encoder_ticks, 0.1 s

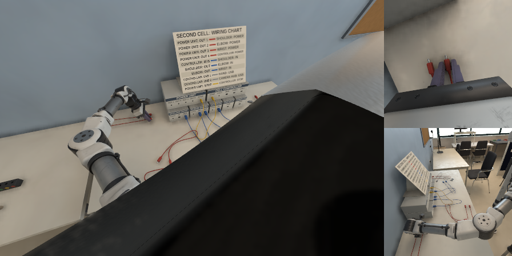R joints -18 83 96 54 -108 -78 83, 866 -170 15, -15 -31 -94, -91 42 0, 17. Torso joints 648. Base. Head -37 51. Camera 231 -46 634, 50 -38 -78, -60 -80 0
1840,2996,3143,2660,817,1161,2988,17,648,0,0,2048,1625,2629

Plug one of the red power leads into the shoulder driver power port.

1840,2996,3143,2660,817,1161,2989,0,648,0,0,2048,1625,2629
